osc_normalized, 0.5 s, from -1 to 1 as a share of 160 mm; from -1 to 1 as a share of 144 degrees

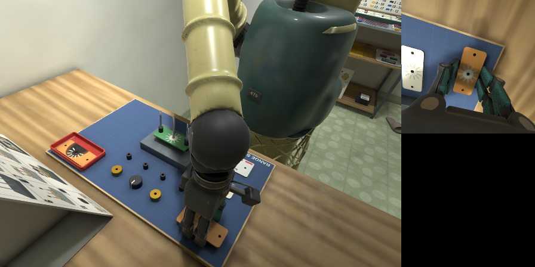R 711 210 837, 0 0 -100, 98 19 0, 49. Camera 927 346 1291, -59 -47 -65, -68 73 10

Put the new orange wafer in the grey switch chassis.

[-0.004, 0.001, 0.125, 0.000, 0.000, 0.000, 0.40]
